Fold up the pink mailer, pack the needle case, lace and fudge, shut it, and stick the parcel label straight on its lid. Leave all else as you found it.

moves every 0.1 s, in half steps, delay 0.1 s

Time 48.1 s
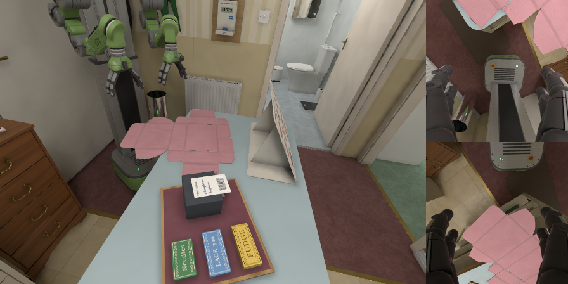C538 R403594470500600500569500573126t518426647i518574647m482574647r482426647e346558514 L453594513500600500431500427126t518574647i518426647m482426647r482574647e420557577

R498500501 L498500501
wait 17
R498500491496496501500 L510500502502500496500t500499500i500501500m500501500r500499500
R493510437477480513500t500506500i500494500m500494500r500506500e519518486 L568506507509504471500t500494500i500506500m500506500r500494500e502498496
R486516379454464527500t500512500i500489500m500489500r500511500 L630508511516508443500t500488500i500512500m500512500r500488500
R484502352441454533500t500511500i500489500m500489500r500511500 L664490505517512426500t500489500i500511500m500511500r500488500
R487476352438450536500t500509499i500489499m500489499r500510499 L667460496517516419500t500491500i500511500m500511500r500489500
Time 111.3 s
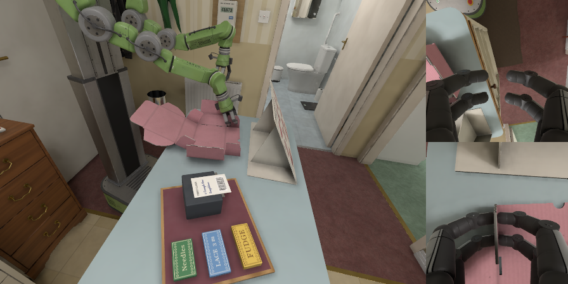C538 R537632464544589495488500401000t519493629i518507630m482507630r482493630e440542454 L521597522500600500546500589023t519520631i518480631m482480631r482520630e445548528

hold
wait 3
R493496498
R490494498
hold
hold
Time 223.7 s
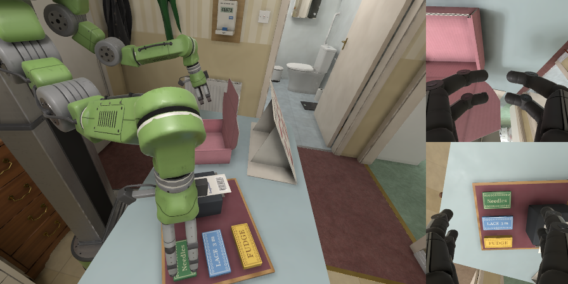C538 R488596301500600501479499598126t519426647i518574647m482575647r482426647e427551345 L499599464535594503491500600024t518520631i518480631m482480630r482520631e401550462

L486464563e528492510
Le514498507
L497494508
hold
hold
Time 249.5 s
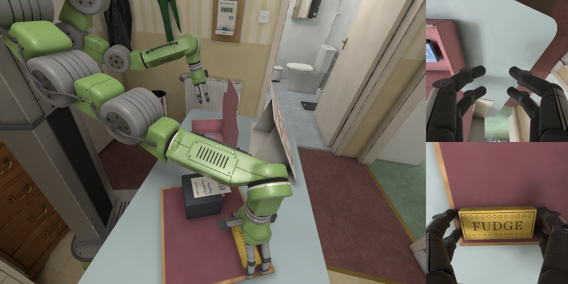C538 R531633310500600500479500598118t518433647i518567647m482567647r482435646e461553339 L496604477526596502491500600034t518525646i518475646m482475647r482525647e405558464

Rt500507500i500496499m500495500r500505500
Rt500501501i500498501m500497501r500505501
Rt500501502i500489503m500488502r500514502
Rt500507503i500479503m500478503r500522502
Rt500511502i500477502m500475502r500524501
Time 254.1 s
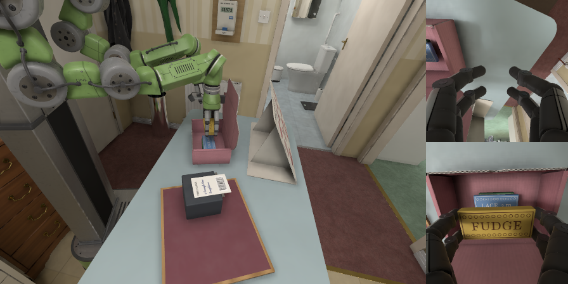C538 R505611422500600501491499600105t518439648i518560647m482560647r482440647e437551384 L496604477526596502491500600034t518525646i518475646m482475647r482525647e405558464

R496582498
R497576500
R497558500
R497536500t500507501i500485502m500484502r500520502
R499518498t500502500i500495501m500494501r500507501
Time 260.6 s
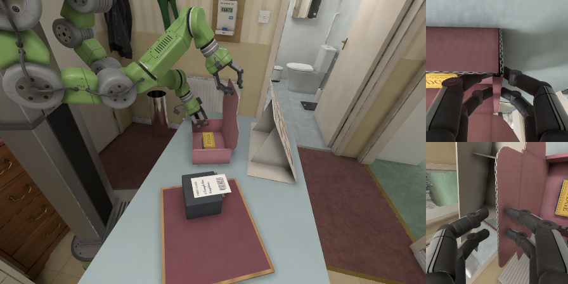C538 R525568424561579505421561493023t518482646i518520646m482519646r482480646e432558384 L497626450549587504491500600006t518511645i518489645m482489645r482511645e391571462

Lt500484492i500523488m500524487r500476487
Rt500502500i500499500m500498500r500501500 Lt500479488i500530482m500530481r500469481
Rt500505500i500496500m500496500r500504500 Lt500481489i500528483m500529483r500470482
Li500528484r500471483
Rt500505500i500496500m500496500r500504500
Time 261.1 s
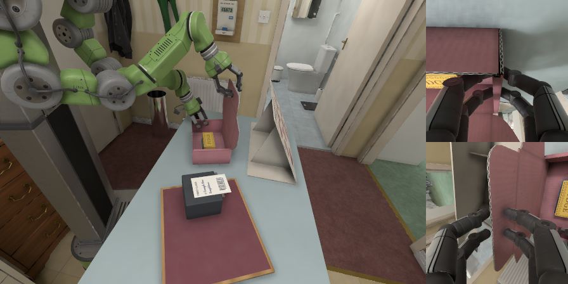C538 R525569424561579505421562493018t518484646i518517646m482517646r482482646e432559384 L498626450549587504491500600003t519509644i518490644m482490644r482510644e391571462

Rt500505500i500496500m500495500r500504500 Lt500482490
Rt500505500i500496500m500495500r500504500
Rt500505500i500496500m500499500r500504500
Rt500499500i500501500r500504500
Rt500499499m500500499r500504500
Rr500504500
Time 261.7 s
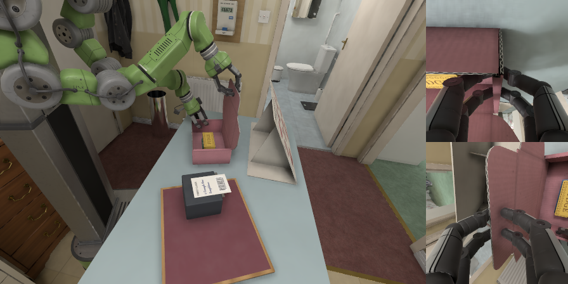C538 R525569424561579505421561493009t518489647i518514647m482514647r482490646e432559384 L497626450549587504491500600003t519509644i518490644m482490644r482510645e391571462

Rr500505500
Rr500505500
Rt500509497i500487495m500487495r500512494
Rt500517491i500474487m500474487r500524485
Rt500523487i500466480m500466480r500532477
Rt500519489r500530479
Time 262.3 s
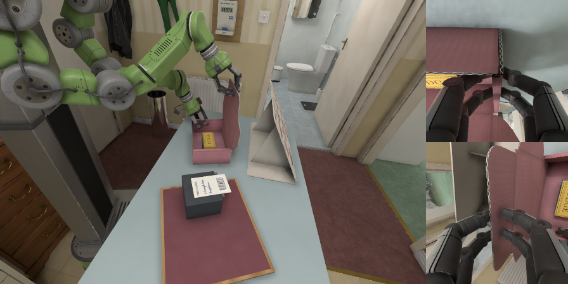C538 R525569424561579505421561493002t518493644i518511645m482512646r482495645e432559384 L498626450550587504491500600003t519509644i518490644m482490644r482510645e391571462

hold
Rt500517490
hold
R496496498
R476498497501500486500
R451502495503500473500
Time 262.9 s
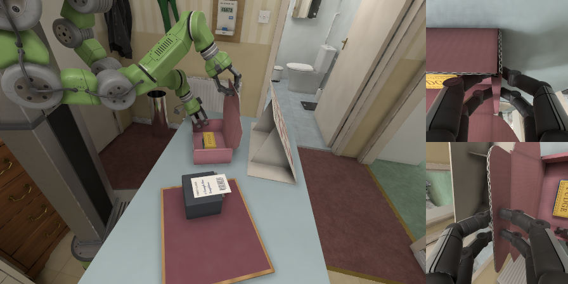C538 R525569424560580505421561493000t518494644i518510645m482511645r482496645e432558384 L498626450550587504491500600003t519509644i518490644m482490644r482510645e391571462

R428510494504500465500
R418516492504500465500
R430524493502500463500
R448530492502500463500
R463534495504500462500
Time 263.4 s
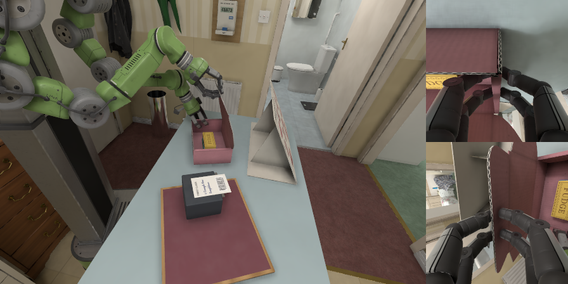C538 R510572423579561507439579495000t518494644i518509645m482511645r482496645e411570372 L497626450549587504491500600003t519509644i518490644m482491644r482510645e390571462

R469538495503500460500
R473542497503500460500t500517491i500471482r500528482
R477546499502500463500
R482552497502500469500
R486554499500500476500t500512494i500478488m500477488r500522488
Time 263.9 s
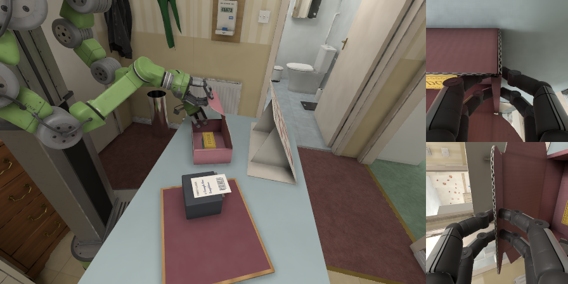C538 R502578422594532508468595498000t518495643i518508645m482509645r482496644e398578358 L497626450549587504491500600003t519509644i518490644m482491644r482510645e391571462

R489544499t500503498i500492496m500492496r500508497
R492532499498498504500t500498501i500499500m500500499r500499501
R494526500497498521500t500497501i500500499m500500499r500498501
R497528500497500532500t500499501i500498499r500500501
R499528498495500539500t500500499i500499499r500501500
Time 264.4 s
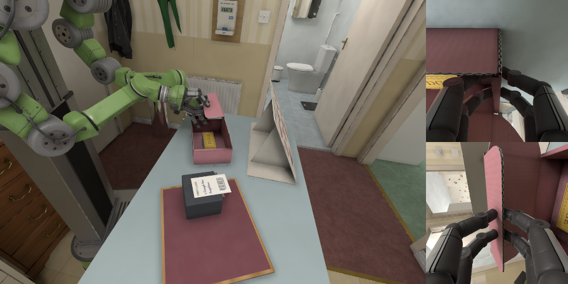C538 R500587422595530508470595498002t518493644i518511646m482511645r482492645e396579355 L497626450549587504491500600003t519509644i518490644m482491644r482510645e391571462

R499526498494500542500t500499500i500501499m500501500r500502499
R500528500494500542500t500490501i500507499m500507500r500493499
R503530500494500542500t500485502i500510499m500510500r500490500
R503522500494500529500t500484501i500509499m500510499r500491500
R502510499496500514500t500494501i500505500m500505500r500495499
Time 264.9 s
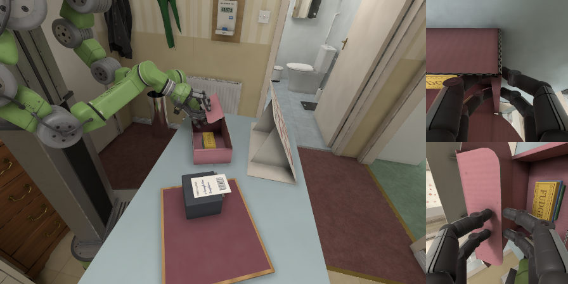C538 R499592422582556508444583496019t518483645i518518646m482519646r482479646e399576361 L497626450550587504491500600003t519509644i518490644m482491644r482510645e391571462

Ri500501500m500500501
R499502498t500503501i500499501m500498501r500502500
Rt500503499i500496499m500496499r500504499
R491498489501500504500t500506498i500492498m500492497r500508498 Lt500488494i500519490m500519491r500480490
R473482460507496517500t500503499i500496499m500496499r500506499 Lt500497499i500505498m500505498r500495498
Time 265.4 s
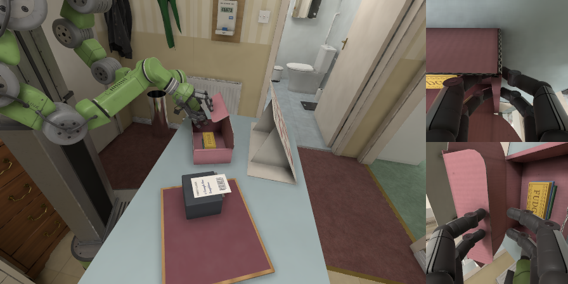C538 R500593422579561507439579495029t518477647i518522646m482522647r482473646e401576362 L497626450549587504491500600003t519509644i518490644m482491644r482510645e391571462

R460470431512492529500t500498501i500503501m500503501r500502501 Lt500501500i500499500m500499500r500501500
R468472409513490533500t500495501i500507502m500507502r500497502 Lt500501500i500499500m500499500r500501500
R485484398515490535500 L494492500t500502500i500499500m500499500r500501500
R507496396515490535500 L489472499t500502500i500498500m500498500r500501500
R522504398515490535500i500502500m500502500 L486452499500498500500t500507500i500493500m500492500r500508500
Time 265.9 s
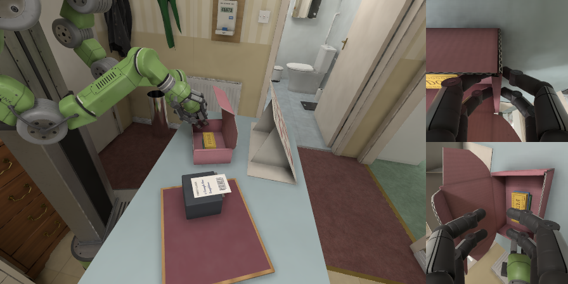C538 R493588405562576518423564497032t518476646i518523646m482523647r482476646e393571358 L497625450550587504492500600008t519512645i518487645m482488645r482513645e390571462

R532508400513490533500 L483442499t500510501i500489501m500489501r500513501
R541508405513490533500 L485446508500504503500t500510501m500490501r500511501
R559508416513490533500 L492458534503526516500t500506501m500493501r500506501
R578506431513492533500 L501470558505546527500t500503501i500497501
R593504448513492533500 L507474571504558529500
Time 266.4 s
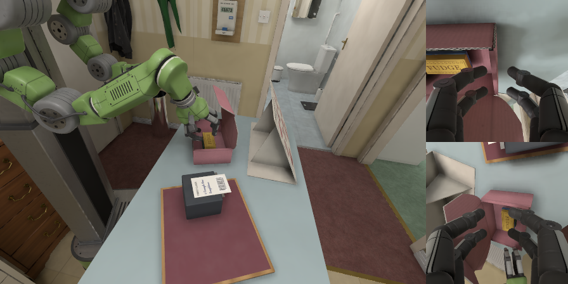C538 R502591381535587534408539496034t518475646i518525646m482525647r482475647e409565363 L494613453546589502498499600030t519523646i518477646m482477646r482524646e389567462

R596504461513492533500 L508476573501562523500
R593502469514492531500 L504476568499560517500
R584500474511492528500 L503478564496556511500
R554498482507496517500e586446480 L509474561495558507500e536492514
Re533476492 L519468558493562501500e577476536
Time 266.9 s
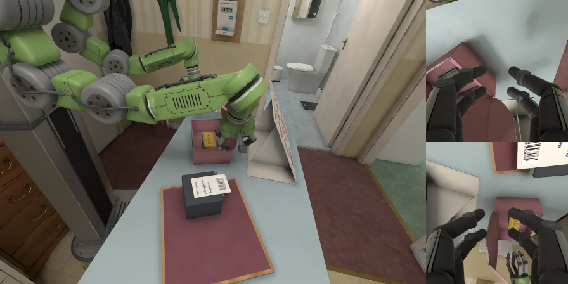C538 R525592370506588547401511490034t518475646i518525646m482525647r482475647e447550355 L495607469526595484548502588033t519524647i518475647m482475646r482525647e404563464

R497502503 L534462547490564498500
L548460533489564494500
L557462516491564487500
L563464505491562484500
L565464501491560478500
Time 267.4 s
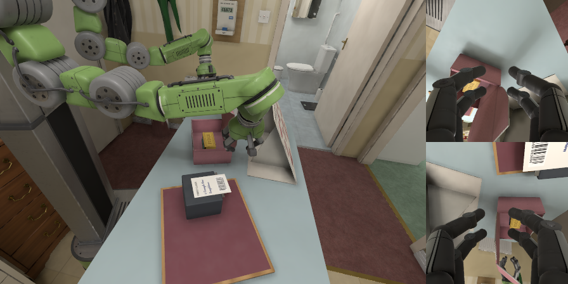C538 R527592369503588548401509491034t518475646i518525646m482525647r482475647e450547354 L504599479515592464588504548033t519524647i518475647m482475646r482525647e424555474

L561464500492558475500
L540474500496540480500
L516486500
L499496498500502497500
hold
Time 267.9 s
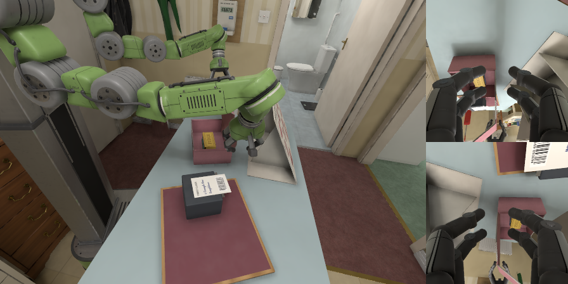C538 R528592369503588548401509491034t518475646i518525646m482525647r482475647e450547354 L517592479511588454599492509033t519524647i518475647m482475646r482525647e438549480

hold
hold
hold
R498500501
hold
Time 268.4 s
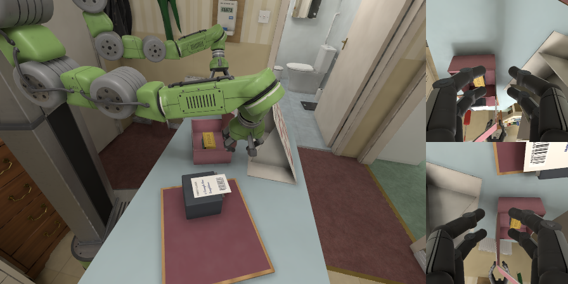C538 R528592369503588548401509491034t518475646i518525646m482525647r482475647e450547354 L517592479512588454599492510033t519524647i518475647m482475646r482525647e438550480

hold
hold
hold
R500504524500498500500t500504500i500496500m500496500r500505500 L499504477t500495500i500505500m500504500r500496500
R501508550498498501500t500505500i500495500m500495500 L499512456r500495500
R497514564500498503500m500495500r500505500 L499516445498498501500t500495500i500505500m500504500r500495500
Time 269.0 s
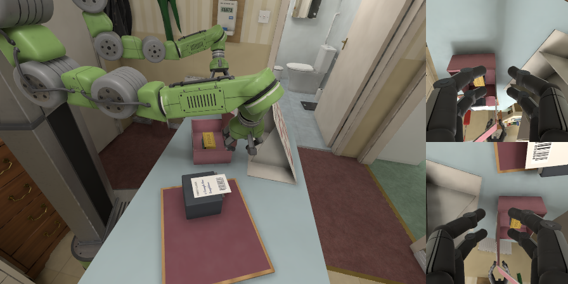C538 R528593373503588547401509490031t518477646i518523646m482523647r482477647e450547354 L517593476512588454599492510029t519522647i518477647m482477646r482523647e438550479

R493514562t500501500i500499500m500499500r500501500 L504514444498498501500t500497500i500504500m500504500r500496500
R492516560t500506498i500491497m500490497r500510497 L505512445t500495499i500507498m500506499r500493498
R494514556500498500500t500502500i500498500m500498500r500502500 L505514448501498502500t500499500i500501500m500501500r500498500
R495510537t500505499i500493498m500493498r500507498 L502510466m500501500
R496502514t500510497i500486495m500486495r500514495 Lm500499501
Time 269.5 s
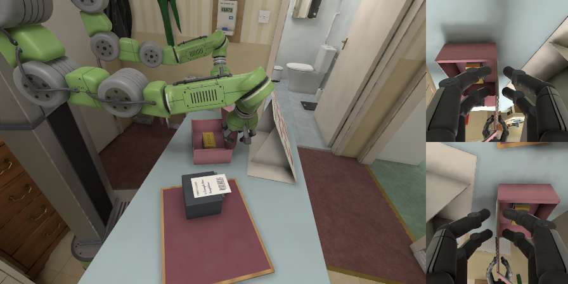C538 R527597388501588547401507488018t518483646i518517645m482516646r482484646e450550361 L518597462511588454599493511017t519517646i518484646m482482646r482517646e437553473

Rt500499501i500502501m500502501r500498501 Lt500501500
Rt500498502i500503503m500503503r500497503 Lt500497500i500502500m500501500r500498500
Rt500500502i500507503m500507503r500493503 Lt500495500i500505500m500505500r500495500
Rr500498501
Rt500505500i500501500m500501500 L497498500t500495500i500505500m500505500r500495500
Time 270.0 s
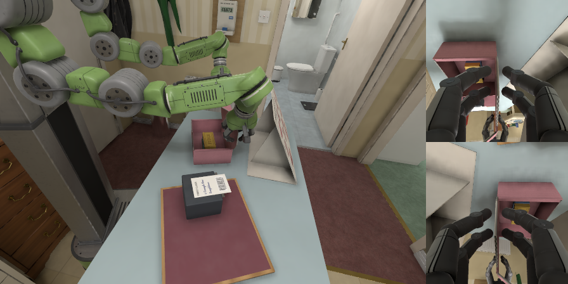C538 R527597388501588547401507488014t518486647i518516646m482515647r482485647e450550361 L518597462511588454599493511013t519514647i518485647m482484647r482515647e437554472

Rt500505500 Lt500495500i500505500m500505500r500495500
Rt500504500 Lt500495500i500505500m500505500r500495500
Rt500505500 Lt500495500i500505500m500505500r500495500
Rt500505500 Lt500495500i500505500m500505500r500495500
Rt500505498i500491497m500491497r500510497 Lt499500500i500501500m500505500r500495500
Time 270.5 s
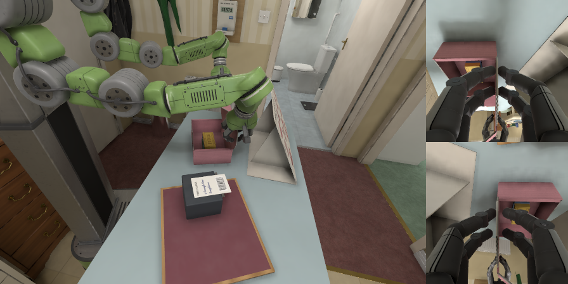C538 R527597388501588547401507488007t518493647i518516646m482516646r482485647e450550361 L518597462511588454599493511001t519507647i518491647m482491647r482508647e437554472

Rt500512493i500479491m500479491r500521490 Lt500495497i500508496m500507496r500493496
Rt500519488i500470484m500469484r500531483 Lt500486492i500521488m500520489r500480489
Rt500520487i500472484m500473484r500525485 Lt500477487i500532480m500530480r500469480
Rr500523486 Lt500476486i500533478m500532479r500467478
Rm500475485 Lt500477486i500533479
Lr500469479
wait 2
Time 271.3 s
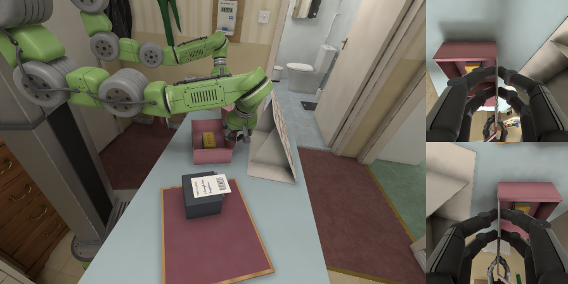C538 R527597389501588547401507488000t518497645i518510644m482508644r482495643e450550361 L518597461511588454599493511000t518505646i518493646m482493646r482506646e437554472

R490498498501516502500 L492498499497484500500
R485498498501532502500 L485498498497468500500
R480498499503540500500 L480498496496460498500
R479498500503542500500 L480498496496460498500
R480500502503540500500 L482498495497460500500
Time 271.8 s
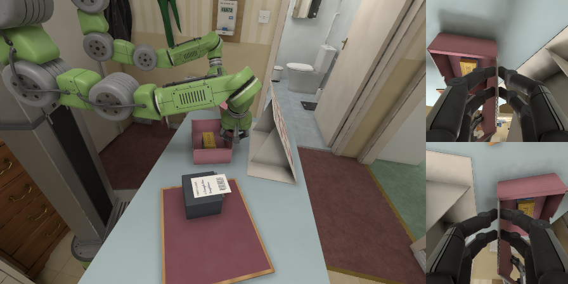C538 R525597388510587547401507510000t518497645i518509644m482508644r482495643e443553361 L516597461521587456594493532000t518505646i518493646m482493646r482505646e430557471

R483500505503540500500 L483500493497460500500
R484500506503540500500 L485500492496460498500
R483502505504542499500 L485500489496460498500
R481500506505540496500 L484500488495460497500
R478500509505540496500 L481500487495460494500
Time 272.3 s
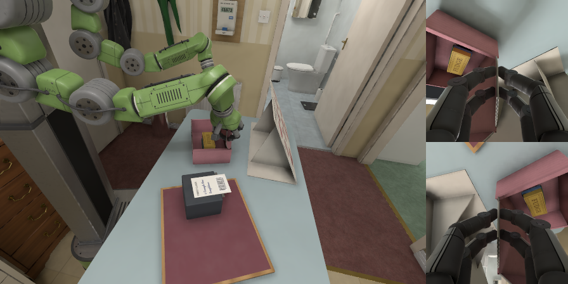C538 R521597389527586542411506545000t518497645i518509644m482508644r482495643e430558363 L513597459536586465577494563000t518506646i518493646m482493646r482505646e418562467

R480502510506540495500 L481502487496460493500
R480502510506540495500 L482502486496458493500
R482504510506540495500 L484502485495460494500
R484504512506540495500 L487502485495460494500
R483504515506540495500 L488502484493460492500
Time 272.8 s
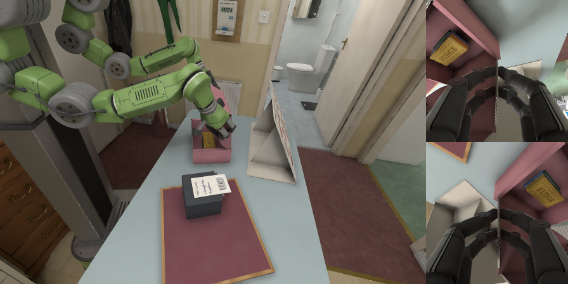C538 R517598391544583533432507573000t518497645i518509644m482508644r482495643e415562364 L509598457551583478550493586000t518506646i518493646m482493646r482505646e404565463

R483504515506540495500 L488502484493460492500
R485504513509540495500 L488502484493460492500
R486504515509540495500 L490502482493460492500
R488504516509540495500 L491502481493460492500
R488504516509540495500 L493502483493460492500
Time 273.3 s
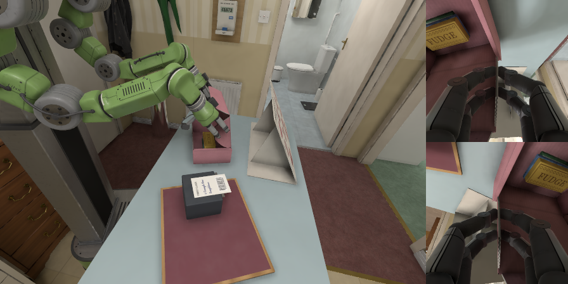C538 R514599394557580519463505593000t518497645i518509644m482508644r482495643e405564364 L507599453560580494515496599000t518505646i518493646m482493646r482505646e395567461

R490504516509538495500 L494502484492462494500
R490504516509538495500 L495502483492462494500
R492502515509540495500 L495500483491460492500
R492504515508536493500 L495502483494464490500
R484512509508522482500 L485510489497478479500
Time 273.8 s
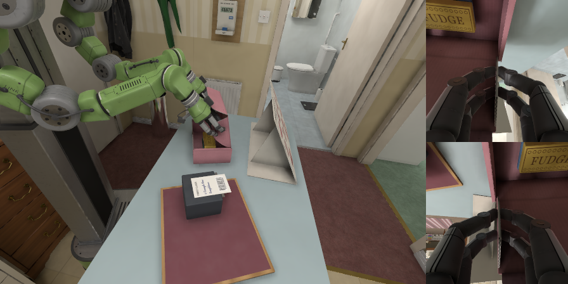C538 R512599398565576503497498600000t518497645i518509644m482508644r482495643e403564364 L506599449564576511480502598000t518505646i518493646m482493646r482505646e393568461

R474522501505506469500 L475520496501494467500
R468528497504498462500 L468524497504500462500
R468530494504498459500 L468526497505502461500
R472532495504500459500 L473528497506500458500
R478534496504500459500 L477532499506500458500
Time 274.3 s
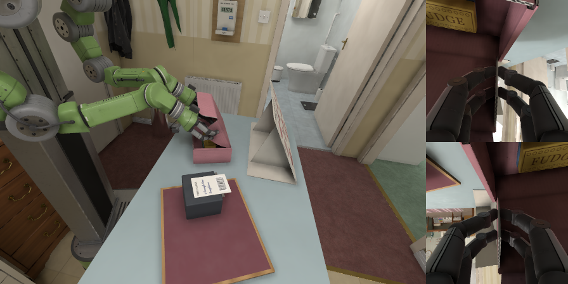C538 R507604398584555503501493600000t518497645i518509644m482508644r482495643e391569357 L501604448581556516476507597000t518505646i518493646m482493646r482505646e380571466

R480538496505500461500 L480534499504500459500
R482536497505498463500 L483534496504502462500
R487524501503498476500m500474485r500522488 L489522496503502476500
hold
R499504498 L499496498500500497500
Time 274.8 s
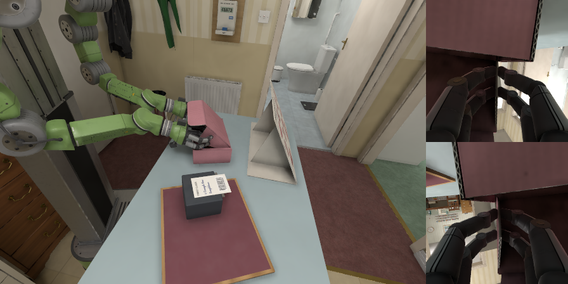C538 R503610398595530505498490599000t518497645i518509644m482508644r482495643e383575350 L497611448594531517479510597000t518505646i518493646m482493646r482506646e372577473

Rm500475485r500523486
hold
Rt500515491i500479489m500481490r500518490
Rt500505497i500493497m500493497r500506497
Rt500499500i500501500m500501500r500499500
Rt500499500m500501500r500499500
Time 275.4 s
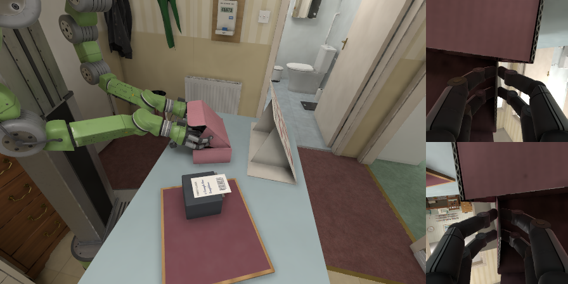C538 R503610397595529505498490599000t518494645i518511644m482509644r482493644e383575349 L497611447594530517479510597000t518505646i518493646m482493646r482506646e372577473

Rt500499500i500502500m500502500r500499500
Rt500499500i500502500m500502500r500499500
Rt500494500i500505501m500506501r500495501
Rt500490500i500506501m500506501r500491501
Rt500490500i500504501m500505501r500491502
Rt501492500i500501501m500502501r500495501
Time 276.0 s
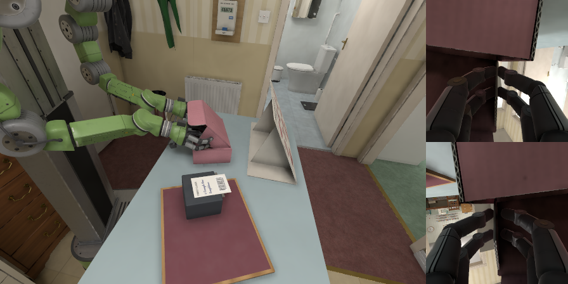C538 R503611397595530505498490599012t518487646i518515645m482514645r482488645e383576350 L497611447594530517479510597000t518505646i518493646m482493646r482506646e372577473

R499498498499500498500i500500501m500501501r500499501
R499500496493494498500t500500501i500500501m500501501r500500501 L500500500t501478487i499532480r499468479
R496498493489490499500t500503501
R479494492489492499500
R462488493494496500500t500502500
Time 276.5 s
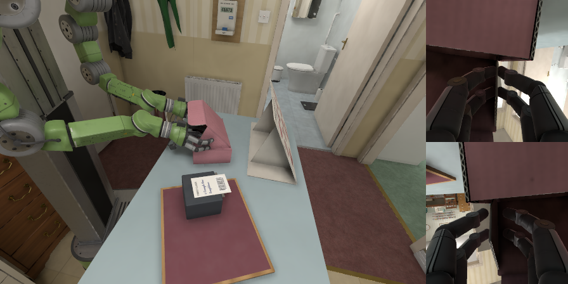C538 R503611396595530507494495600019t519482647i518517647m482517646r482483646e381574349 L497611448594530517479510597000t519505646i518493646m482493646r482506646e372577473

R452486494
R451484495499498498500
R451484495e479492458
R454486490e481496458
R454498466
